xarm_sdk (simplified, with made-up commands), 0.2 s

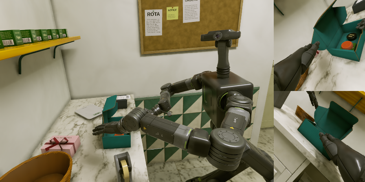R 493 -4 6, 47 24 -85, 75 39 53, 30, tips 55 104 74, 27 145 95, 4 152 103, -17 144 99, -40 124 84. L 594 282 124, 21 -14 -97, -81 53 -25, 30, tips 56 -104 74, 23 -144 97, 5 -153 102, -18 -145 98, -40 -121 88. Base. Camera 420 964 608, 7 -94 -34, -100 -5 -7
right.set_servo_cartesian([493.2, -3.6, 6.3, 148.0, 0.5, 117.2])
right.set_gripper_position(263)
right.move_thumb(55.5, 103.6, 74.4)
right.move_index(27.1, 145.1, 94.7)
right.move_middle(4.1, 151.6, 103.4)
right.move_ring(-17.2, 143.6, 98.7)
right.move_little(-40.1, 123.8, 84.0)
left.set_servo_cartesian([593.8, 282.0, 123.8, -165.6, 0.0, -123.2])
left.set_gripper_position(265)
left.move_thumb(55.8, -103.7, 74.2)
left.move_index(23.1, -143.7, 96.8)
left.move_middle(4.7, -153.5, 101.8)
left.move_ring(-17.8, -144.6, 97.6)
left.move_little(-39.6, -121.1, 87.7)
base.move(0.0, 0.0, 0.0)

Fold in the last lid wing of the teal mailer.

right.set_servo_cartesian([491.4, -4.2, -3.8, 150.3, 0.0, 117.4])
right.set_gripper_position(130)
right.move_thumb(56.0, 104.0, 74.4)
right.move_index(28.5, 136.4, 104.3)
right.move_middle(3.5, 152.0, 103.7)
right.move_ring(-16.9, 142.4, 100.0)
right.move_little(-39.1, 117.9, 90.9)
left.set_servo_cartesian([566.2, 256.7, 122.7, -166.1, -0.3, -122.2])
left.set_gripper_position(268)
left.move_thumb(55.8, -103.6, 74.3)
left.move_index(27.1, -144.7, 94.8)
left.move_ring(-17.8, -145.1, 97.2)
left.move_little(-40.2, -123.5, 84.2)
base.move(-0.1, 0.0, 0.0)
